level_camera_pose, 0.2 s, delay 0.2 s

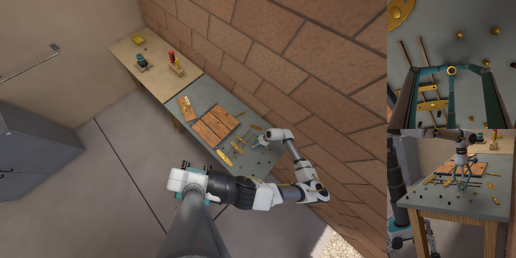R 527 1103 274, 0 100 -1, 4 -1 -100, 23, tips 0 -17 199, 16 9 199, -16 10 199. Base. Camera 1123, -1 93 36, 100 1 0
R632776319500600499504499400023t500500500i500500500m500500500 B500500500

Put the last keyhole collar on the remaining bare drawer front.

R609766326500600499504499400009t500504499i494497499m505496498
